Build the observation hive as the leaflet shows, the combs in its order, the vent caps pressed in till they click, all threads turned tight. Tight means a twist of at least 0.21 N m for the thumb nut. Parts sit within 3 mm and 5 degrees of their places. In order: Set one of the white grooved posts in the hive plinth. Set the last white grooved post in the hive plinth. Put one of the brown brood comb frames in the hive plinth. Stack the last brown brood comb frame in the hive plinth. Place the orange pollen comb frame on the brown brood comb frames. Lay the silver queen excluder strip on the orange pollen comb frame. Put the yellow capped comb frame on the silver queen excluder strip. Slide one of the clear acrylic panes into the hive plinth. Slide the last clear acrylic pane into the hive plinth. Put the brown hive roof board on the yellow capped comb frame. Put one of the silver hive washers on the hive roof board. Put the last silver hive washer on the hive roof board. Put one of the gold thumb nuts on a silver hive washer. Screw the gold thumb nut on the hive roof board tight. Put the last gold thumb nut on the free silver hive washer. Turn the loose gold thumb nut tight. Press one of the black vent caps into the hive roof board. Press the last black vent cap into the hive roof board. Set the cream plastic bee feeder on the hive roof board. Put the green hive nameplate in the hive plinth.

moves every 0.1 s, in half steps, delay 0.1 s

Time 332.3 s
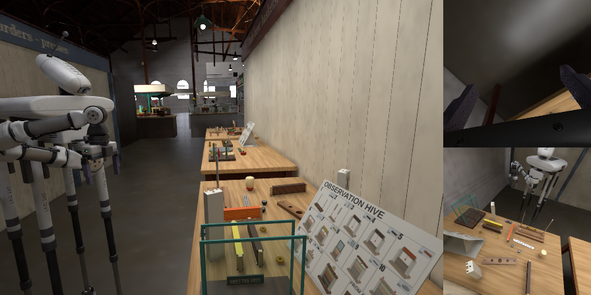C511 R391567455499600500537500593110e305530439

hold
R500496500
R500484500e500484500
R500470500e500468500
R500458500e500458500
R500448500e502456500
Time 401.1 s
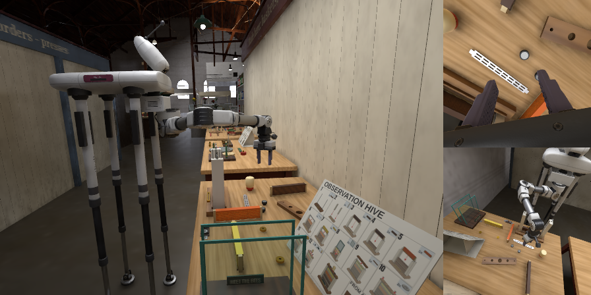C511 R559585556500600500578500437054e482517509

R535534521500518500500
R557556536500530500500
R572570545500538500500
R580578551500542500500
R584582553498544498500
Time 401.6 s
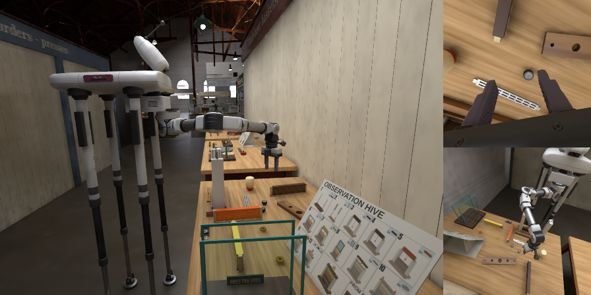C511 R574600565499600501557501418054e497526522

R584582553498544498500
R580578551500542498500
R570568545500536498500
R557556536498530498500
R541540525498522498500
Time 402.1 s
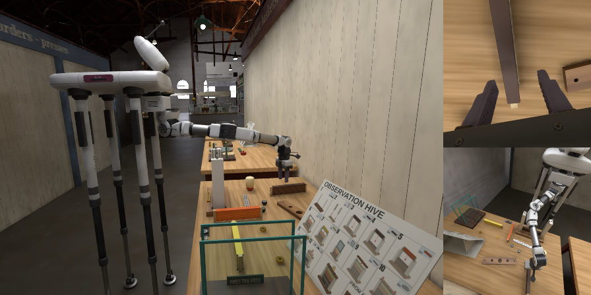C511 R594619578499600500525500403054e512541548

R527526517500514498500
R516512509500508498500
hold
hold
hold
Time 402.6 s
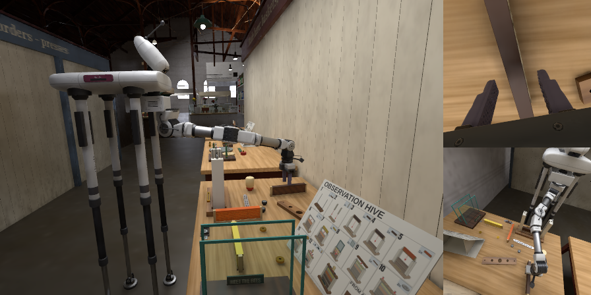C511 R598623580500600500518500402054e514544555

R500502500
R500506500
R498508500
R498508502
R498508502
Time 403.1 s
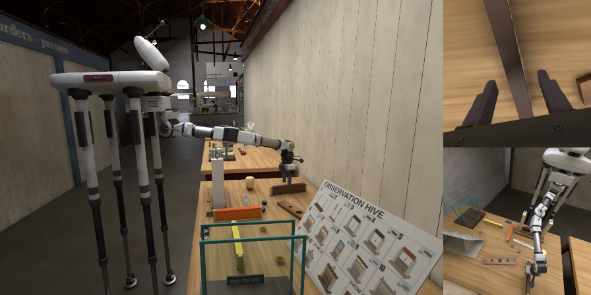C511 R598624580500600500518500402054e514544555

R500510500
R500512500
R500512500
R500510500
R500510500
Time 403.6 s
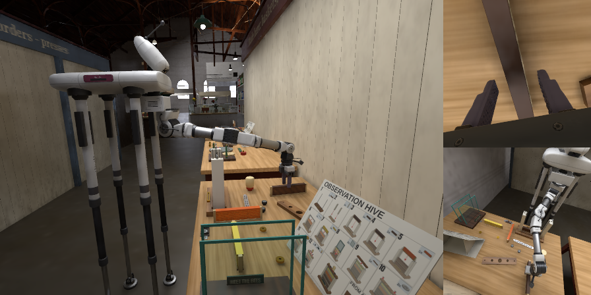C511 R598627580500600500518500402054e514546556

R500512500
R500512500
R500510500
hold
hold
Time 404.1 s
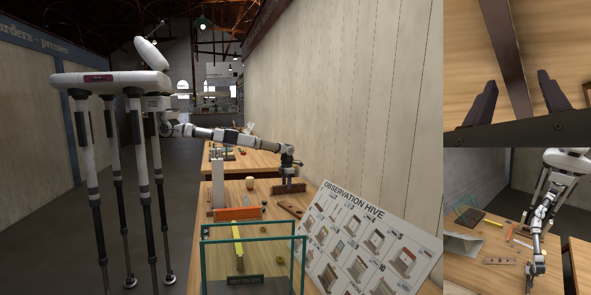C511 R598630580500600500518500402054e514547556

R500498500500500500460
R500500500500500500460
R500500500500500500460
hold
R500500500500500500460
R500500500500500500463
hold
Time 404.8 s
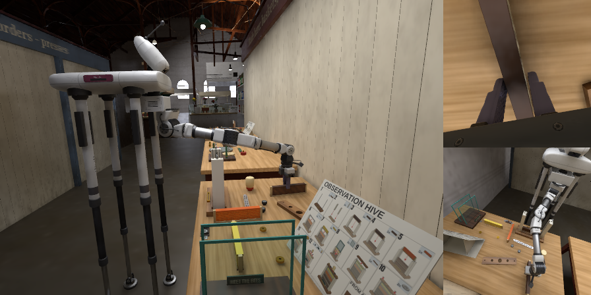C511 R598629580500600500518500402024e514547556

hold
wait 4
R500478500
R500454500
R496426504
R486412509
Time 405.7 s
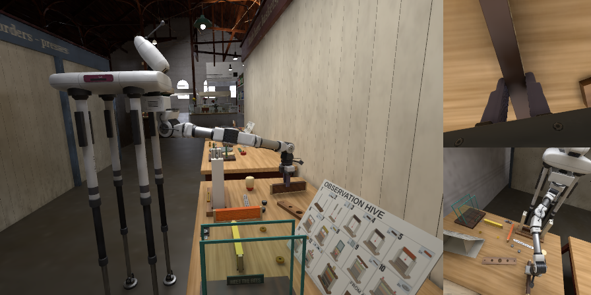C511 R597623581500600500518500402023e513542553

R459418527
R428436543
R410454555
R404464561
R402468565
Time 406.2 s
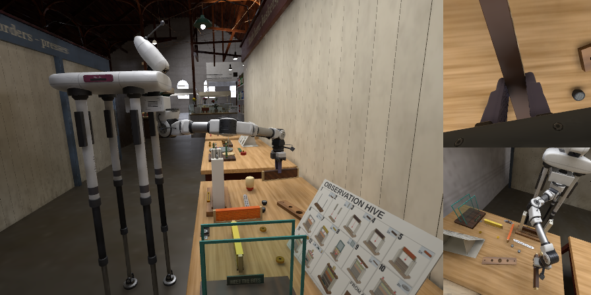C511 R581605590501600499518499402023e508528538

R400468564
R400468564
R400470562
R404472561502500502500
R412472555
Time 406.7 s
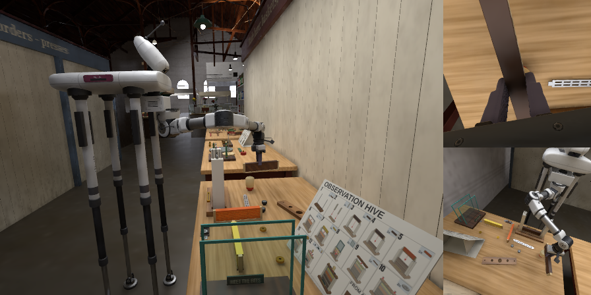C511 R554597607500600499518499402023e505519534

R426476547
R441482540
R457486530
R469490519
R484496509
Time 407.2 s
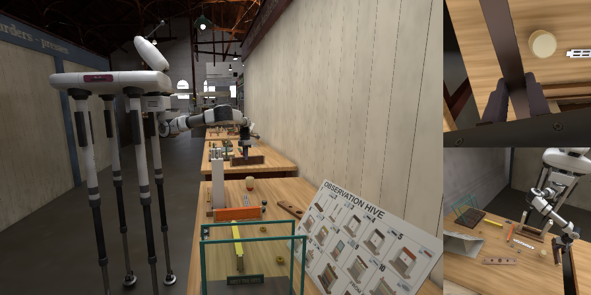C511 R538592617500600500518500402023e505515536

hold
hold
hold
hold
B500497500
B500492500
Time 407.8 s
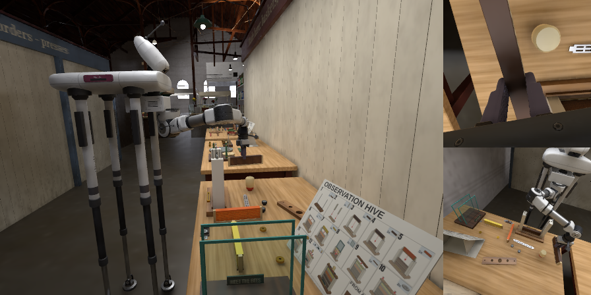C511 R536592618500600500518500402023e505515536

B500487500
B500483500
B500479501
B500475501
B501472501
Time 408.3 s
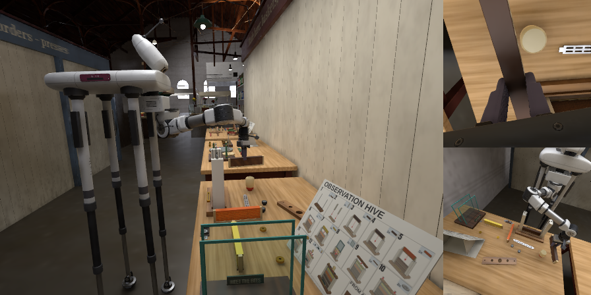C511 R536592610500600500518500402023e505515529

B501469501
B500466501
B500463501
B501461501
B501459501
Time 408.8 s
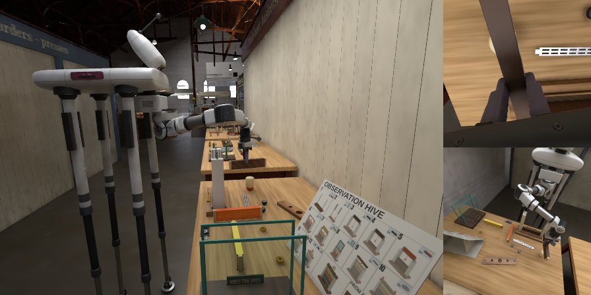C511 R537592590500600500519500402023e506515507

B501458501
B500457501
B500456501
B500455501
B501456501
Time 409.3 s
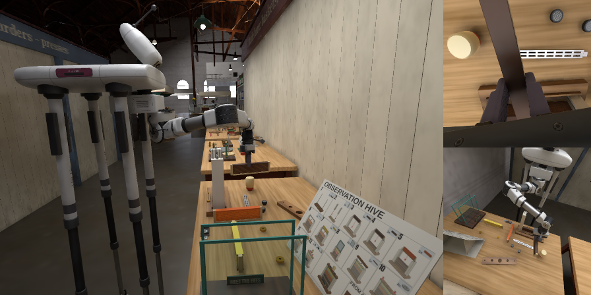C511 R538592567500600500519500402023e507515484

B501457501
B501458501
B501459501
B500461501
B500464501
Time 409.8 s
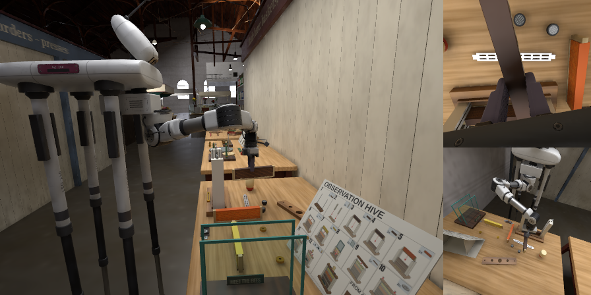C511 R540592545500600500520500402023e509515462

B500467501
B501470501
B501473500
B501476500
B500480500
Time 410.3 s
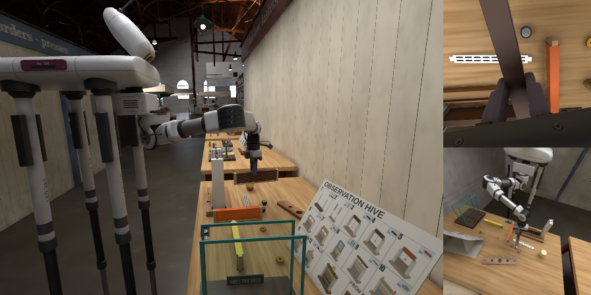C511 R541592530500600500520500402023e510515447

B500484501
B500488501
B500493500
B500497500
hold
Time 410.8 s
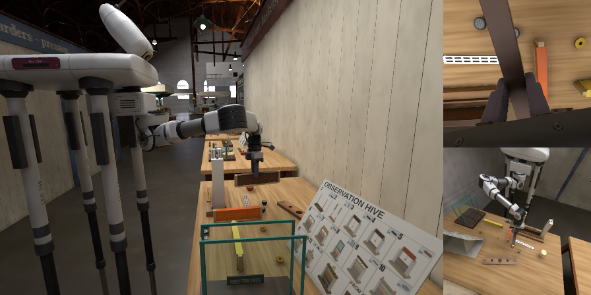C511 R541592524500600500520500402023e510515442

hold
hold
hold
R500476500
R500450500
R500422502
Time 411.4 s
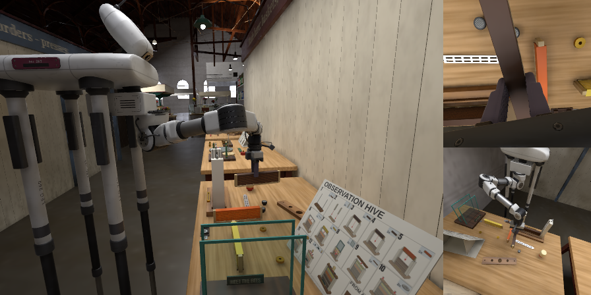C511 R541590524499600500520500402023e510514441

R498406508500496500500
R488402529500484500500
R477410557500472500500
R466432584500458498500
R457450602502448498500
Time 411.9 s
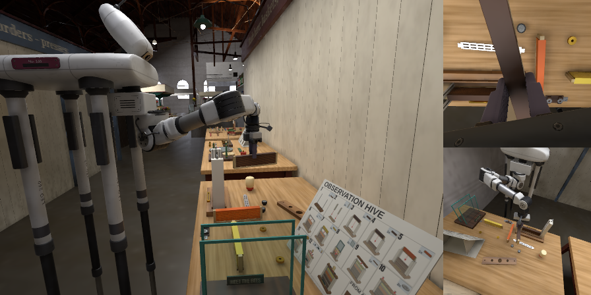C511 R538567531500600500531500405023e509503446

R448460609502442498500
R442462605502442498500
R429462596502442498500
R415462586502442498500e514502573
R402462571504442498500e519524567
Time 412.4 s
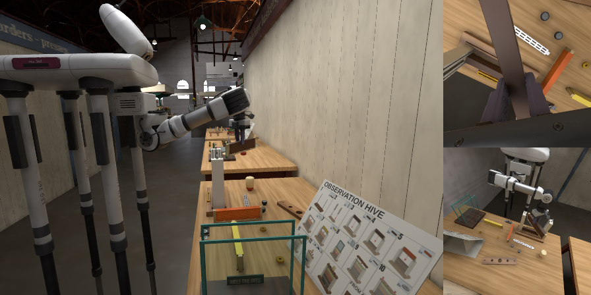C511 R521554560501600502578500438023e516500471

R395464557504444498500e513520561
R390466544502446500500
R384466538502448500500
R386470534502452500500
R396480531502456500500
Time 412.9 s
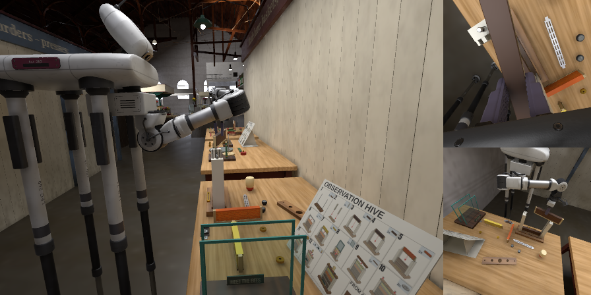C511 R491544574501600505599500484023e516500487

R429512520502468500500
R461542510502482500500
R486548503
R496536502
R498520500
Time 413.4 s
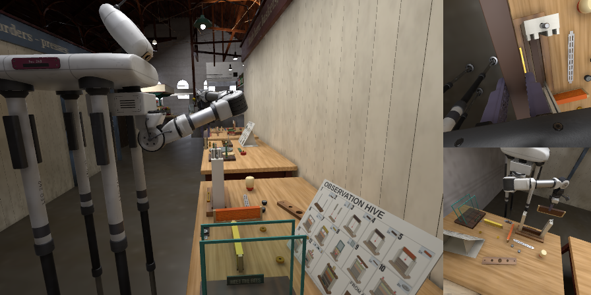C511 R478550578500600506600499505023e517502493

R500506500
hold
hold
R505498480
R510498456
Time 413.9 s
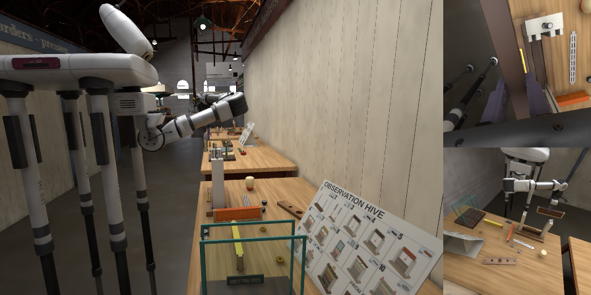C511 R478552576500600506600499504023e517503492

R515498437
R518496425e506514424
R522498425
R528500431
R538502456
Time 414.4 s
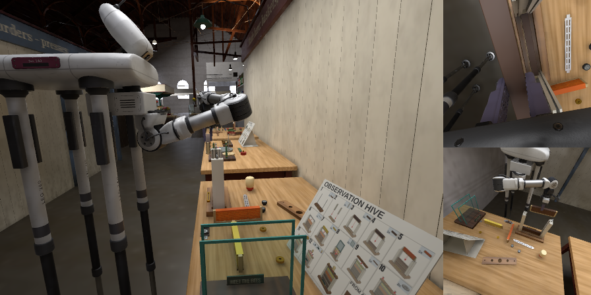C511 R483552560500600507600499504023e518506476

R545506480
R542508496498500498500
R534506502
R520504501
R506506500
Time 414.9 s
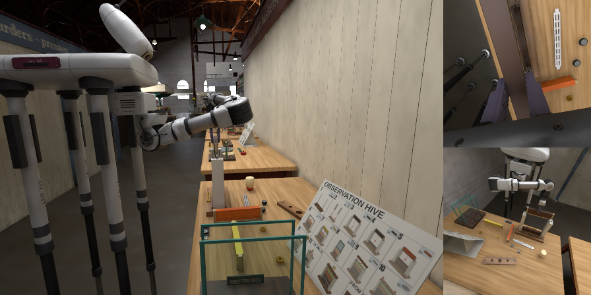C511 R493553556501600506600499505023e518509467

R500508500
R498508500
R500508500
R500510500
R500510498
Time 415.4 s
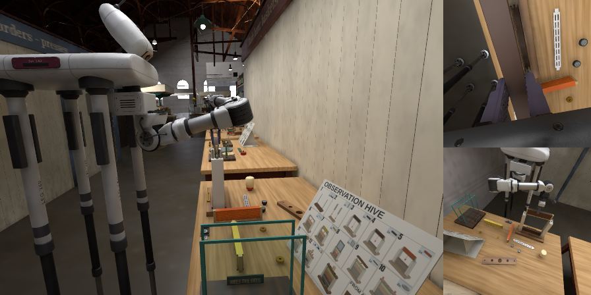C511 R493555556501600506600499505023e518510467

R500508496
R500508494
R500508494
R500510494
R500512496
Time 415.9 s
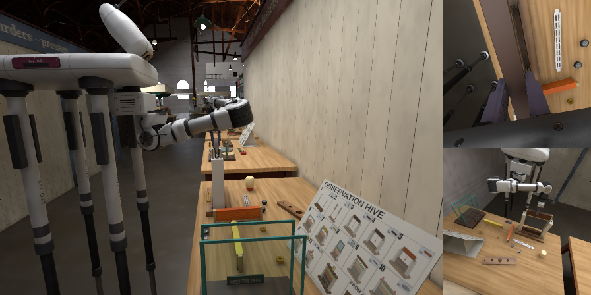C511 R493558555501600507600499505023e518511465

R498514498494500500500
R498514498492500500500
R500516500490500499500
R500516500490500499500
hold
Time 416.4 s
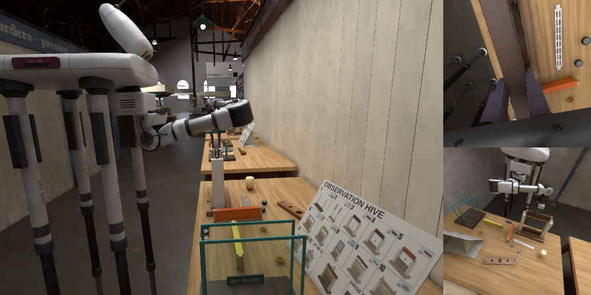C511 R493562556502600501600498504023e519511469

hold
hold
R500524498
R500548498
R500568498
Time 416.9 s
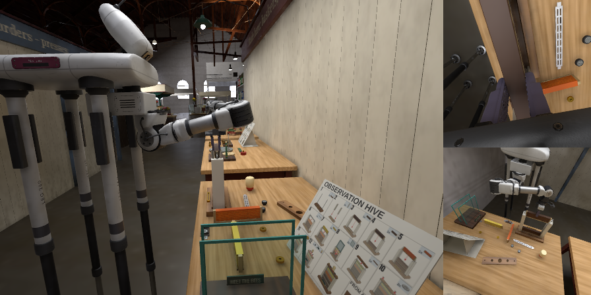C511 R493567556502600501600498504023e519513469

R500578498e508542502
R498584496e508550502
R500586496e506544502
R500586496e504540506
R498584496
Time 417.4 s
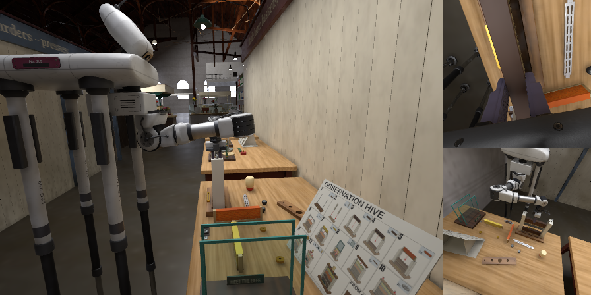C511 R493589556501600500600498505023e521524470

R500576496
R500564498498500500500
R500546498
R500530498
R500522496
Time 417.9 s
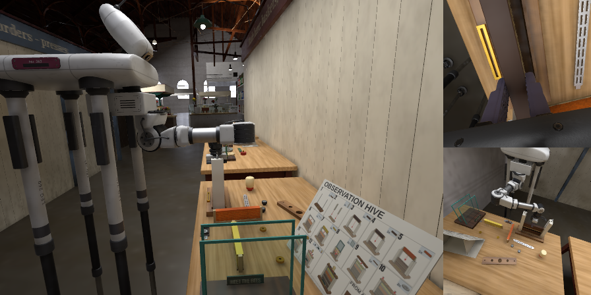C511 R493604556501600500600499504023e522532472

R500518496
hold
R500504498
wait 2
R500500496500500500521
hold
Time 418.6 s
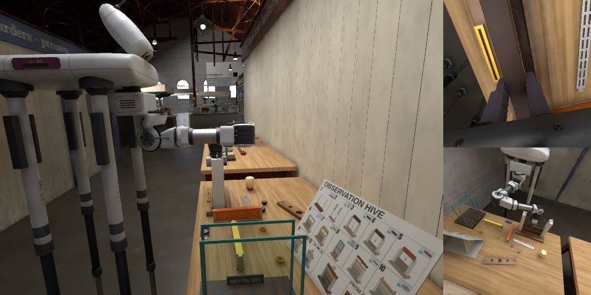C511 R493606556502600500600498504023e522533472

hold
hold
hold
R500500502
hold
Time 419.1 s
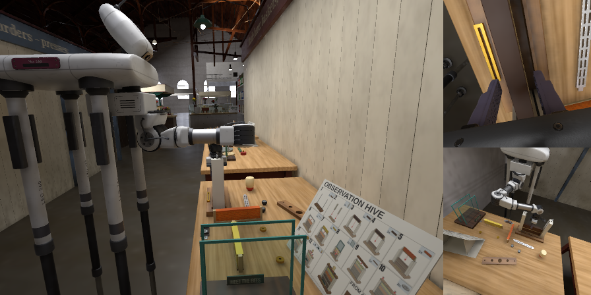C511 R493606556502600500600499504044e522533471

hold
hold
R500476500
R506454498500502500503
R532448498500516500500
R564456495500532500505
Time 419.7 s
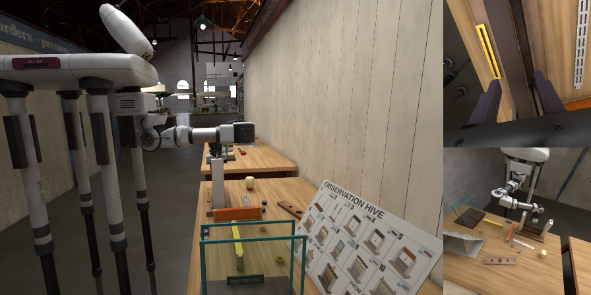C511 R495600556502600500600498503044e522529470

R594484495500548502500
R615512492500558502506
R615526484500562502500
R604528473500564500500e495524474
R574528456500566500500e490520455
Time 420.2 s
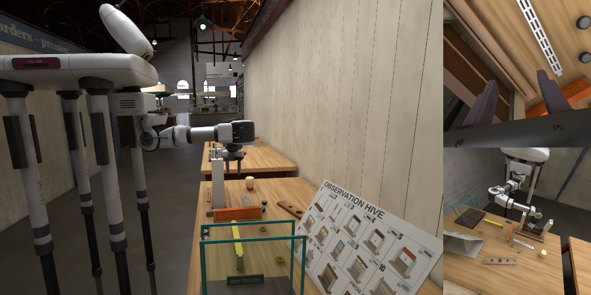C511 R521599553500600499589500455053e520531463

R544528434502566500500e483514437
R507526410500564498500e473512412
R477524395500562498503e461506400
R456524388500558500500
R448520387500554500500
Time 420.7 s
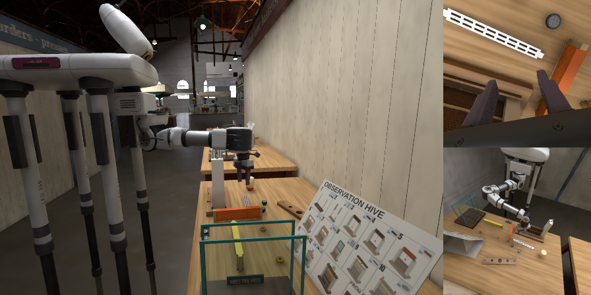C511 R527606534500600500552500415053e514533445

R448524393500548500500
R453532405500544500500
R469548436500530502500
R486560469498514502500
R495554490
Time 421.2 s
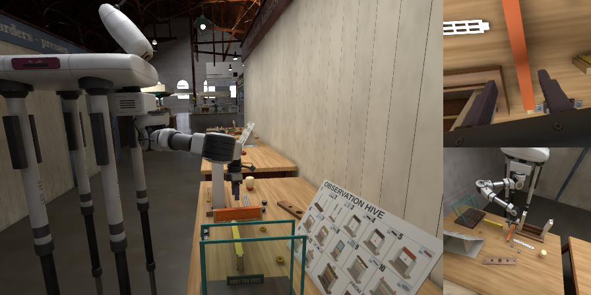C511 R515614508500600501513501401056e498536421

R498540498
R500520500
hold
hold
R500500500
R498504500
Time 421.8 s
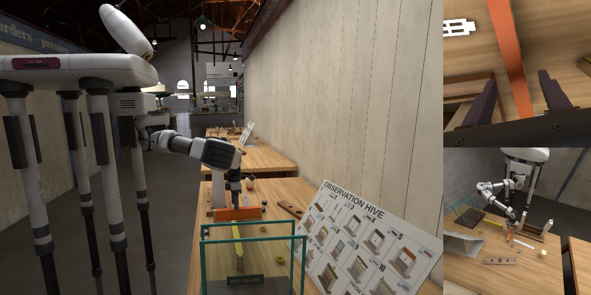C511 R514623507500600500511500401056e498540422

R498508500500502500500
R498510500
R498510498
R498510498
R500512500
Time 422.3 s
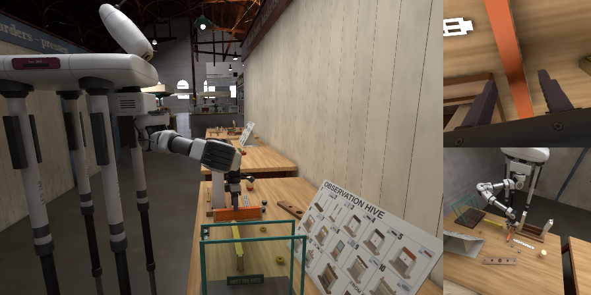C511 R514625507500600500510500401056e498541422

R500512500
R500512500
R500512500
R500512502
R500510502
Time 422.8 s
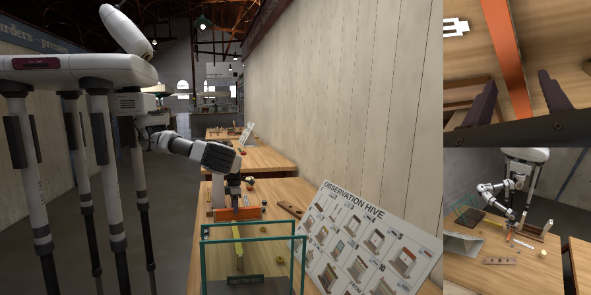C511 R514629507500600500510500401056e498543422

R500510500
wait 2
R500500500500500500460
R500500500500500500460
R500500500500500500460
hold
